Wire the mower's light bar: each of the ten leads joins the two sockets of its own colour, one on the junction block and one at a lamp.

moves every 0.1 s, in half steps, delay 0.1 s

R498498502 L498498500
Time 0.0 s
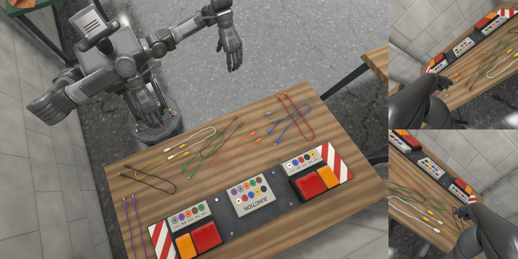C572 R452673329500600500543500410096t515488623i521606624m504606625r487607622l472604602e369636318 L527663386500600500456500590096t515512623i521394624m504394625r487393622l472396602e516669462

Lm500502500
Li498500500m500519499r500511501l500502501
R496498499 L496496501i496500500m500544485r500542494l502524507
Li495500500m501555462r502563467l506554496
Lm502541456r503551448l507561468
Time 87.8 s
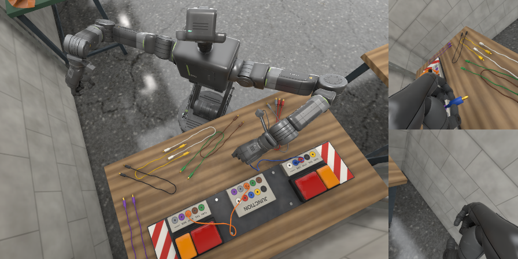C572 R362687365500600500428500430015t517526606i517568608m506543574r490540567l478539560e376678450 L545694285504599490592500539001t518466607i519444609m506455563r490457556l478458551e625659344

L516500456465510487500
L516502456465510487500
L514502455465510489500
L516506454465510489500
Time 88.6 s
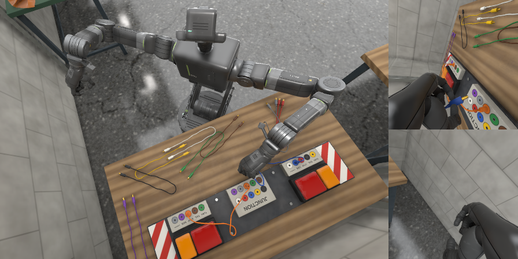C572 R362687365500600500428500430015t517526606i517568608m506543574r490540567l478539560e376678450 L551695265515583446597500526001t518466607i519444609m506455563r490457556l478458551e627664344

L518518454463510493500
L516524456463510493500t502487494i503515489
L516526456465510493500
L518532456464512495500
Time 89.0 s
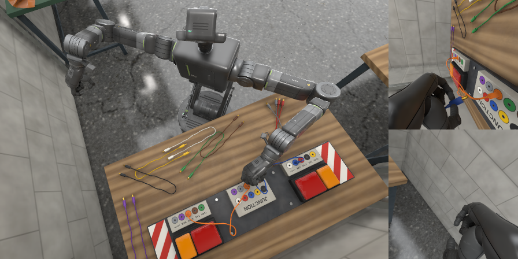C572 R362687365500600500428500430015t517526606i517568608m506543574r490540567l478539560e376678450 L555699254513562423599500517001t518466607i518444608m506455563r490457556l478458551e630678344

L518536456462512495500
L516548458464510495500
L513554461470508496500
L510556473482504500500
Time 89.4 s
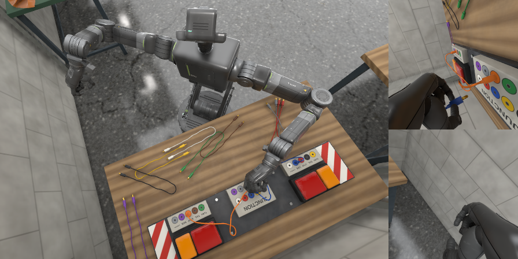C572 R362687365500600500428500430015t517526606i517568608m506543574r490540567l478539560e376678450 L558706245509543410599500510001t518466607i518444608m506455563r490457556l478458551e630688345

L506554485
L503532494498502500500t501485492i503514491
L500510498t502482490i504517489
Lt502479487i505519486
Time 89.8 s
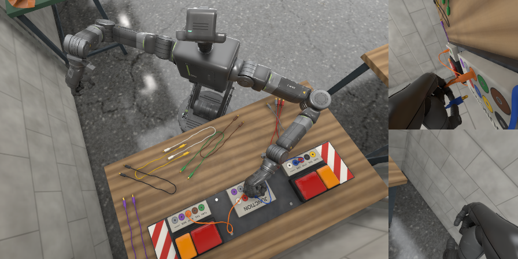C572 R362687365500600500428500430015t517526606i517568608m506543574r490540567l478539560e376678450 L559716241507535407600500508001t518466607i518444608m506455563r490457556l478458551e630688345

Lt501483490i503516489m500499499r499499499
Lt501485492i503515491
hold
hold
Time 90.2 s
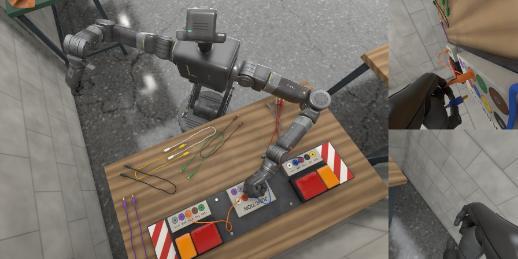C572 R362687365500600500428500430015t517526606i517568608m506543574r490540567l478539560e376678450 L559716241507536407600500508001t518466607i519443609m506454562r490456556l478458550e630689345

L502498502
hold
hold
hold
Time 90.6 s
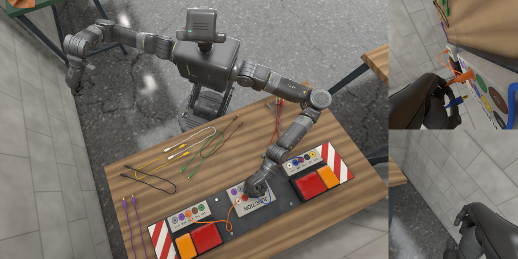C572 R362687365500600500428500430015t517526606i517568608m506543574r490540567l478539560e376678450 L559716241507536407600500508001t518466607i519443609m506454562r489456555l478458550e630687345

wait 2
L499514504492500499500e499552508
L497528506486500500500e498586516
L501528506490498501500t501483491i503516489m500501500e496574516
L502510500494500499500t501485492i503515490
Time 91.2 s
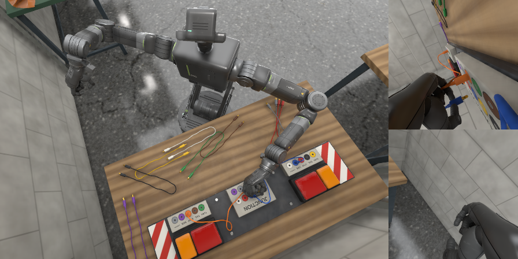C572 R362687365501600500428500430015t517526606i517568608m506543574r490540567l478539560e376678450 L559719241507532405600500508001t518466607i519444609m506454562r489456555l478458550e630696346

L500502500t501483490i503516489
Lt502484491
Lt502482489i504518488
Lt502479487i504520485
